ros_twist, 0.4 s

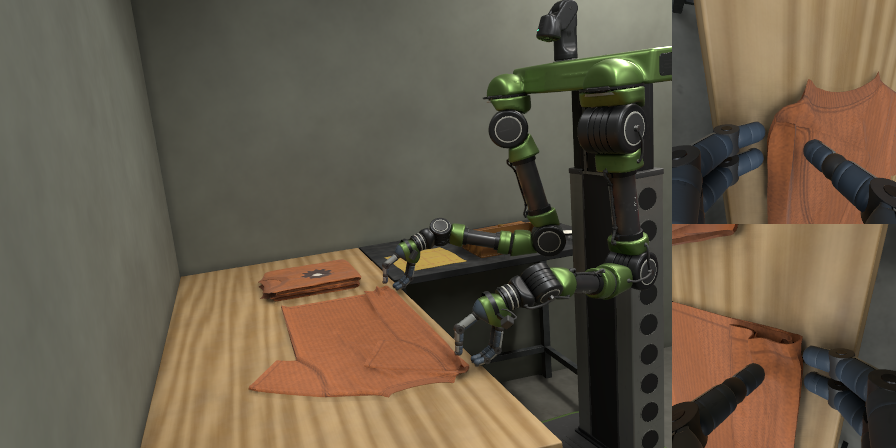R 469 -360 38, 58 -6 -81, -81 -7 -58, 30, tips 0 -24 145, 12 23 146, -12 23 147. L 534 259 40, 58 -6 -81, 79 -18 58, 30, tips 0 24 145, 12 -23 146, -12 -23 146. Base. Camera 1145 1409 646, -27 -94 -20, -95 30 -12

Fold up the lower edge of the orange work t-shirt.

right_twist: {linear: {x: -0.033, y: 0.005, z: 0.036}, angular: {x: 0.01, y: 0.10, z: 0.00}}
right_gripper: {position: 0.030}
right_thumb: {thumb_x: 0.000, thumb_y: 0.000, thumb_z: 0.000}
right_index: {index_x: 0.000, index_y: 0.000, index_z: 0.000}
right_middle: {middle_x: 0.000, middle_y: 0.000, middle_z: 0.000}
left_twist: {linear: {x: -0.033, y: 0.004, z: 0.037}, angular: {x: 0.01, y: 0.10, z: 0.00}}
left_gripper: {position: 0.030}
left_thumb: {thumb_x: 0.000, thumb_y: 0.000, thumb_z: 0.000}
left_index: {index_x: 0.000, index_y: 0.000, index_z: 0.000}
left_middle: {middle_x: 0.000, middle_y: 0.000, middle_z: 0.000}
cmd_vel: {linear: {x: 0.000, y: 0.000}, angular: {z: 0.000}}
